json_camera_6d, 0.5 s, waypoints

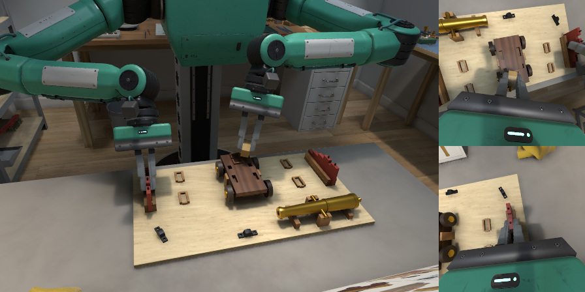R -147 79 604, 10 99 -2, -97 10 -23, 7. L 62 -3 666, -20 97 17, -98 -21 6, 17. Base. Camera 462, 5 -82 -57
{"right": {"position": [-0.147, 0.079, 0.604], "rotation": [0.224, -0.039, -0.974, -0.969, 0.096, -0.227], "gripper": 0.007}, "left": {"position": [0.062, -0.003, 0.666], "rotation": [-0.090, 0.151, -0.984, -0.976, -0.209, 0.057], "gripper": 0.017}, "base": [0.000, 0.000, 0.000]}

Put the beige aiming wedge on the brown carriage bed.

{"right": {"position": [-0.146, 0.079, 0.604], "rotation": [0.224, -0.039, -0.974, -0.969, 0.095, -0.227], "gripper": 0.000}, "left": {"position": [0.045, -0.006, 0.667], "rotation": [0.217, 0.169, -0.961, -0.975, -0.014, -0.222], "gripper": 0.000}, "base": [0.000, 0.000, 0.000]}
